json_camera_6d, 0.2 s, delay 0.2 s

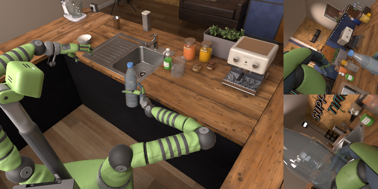R -93 -43 1399, -88 -27 38, 47 -63 62, 73, tips 15 0 148, 23 88 144, 6 88 144. L -333 -216 1203, 33 18 93, -89 40 24, 84, tips 15 9 143, 23 -90 144, 6 -90 144. Camera 1110, -8 -72 -69
{"right": {"position": [-0.093, -0.043, 1.399], "rotation": [-0.072, -0.726, -0.684, 0.465, -0.631, 0.621], "gripper": 0.073, "thumb": [0.015, 0.000, 0.148], "index": [0.023, 0.088, 0.144], "middle": [0.006, 0.088, 0.144]}, "left": {"position": [-0.333, -0.216, 1.203], "rotation": [0.328, 0.900, -0.288, -0.887, 0.398, 0.235], "gripper": 0.084, "thumb": [0.015, 0.009, 0.143], "index": [0.023, -0.090, 0.144], "middle": [0.006, -0.090, 0.144]}}

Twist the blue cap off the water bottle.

{"right": {"position": [-0.204, -0.044, 1.408], "rotation": [-0.080, -0.724, -0.685, 0.298, -0.673, 0.677], "gripper": 0.059, "thumb": [0.020, 0.030, 0.150], "index": [0.021, 0.057, 0.138], "middle": [0.006, 0.071, 0.141]}, "left": {"position": [-0.322, -0.223, 1.228], "rotation": [0.123, 0.912, -0.391, -0.950, 0.222, 0.219], "gripper": 0.075, "thumb": [0.015, 0.002, 0.145], "index": [0.023, -0.085, 0.144], "middle": [0.006, -0.087, 0.144]}}
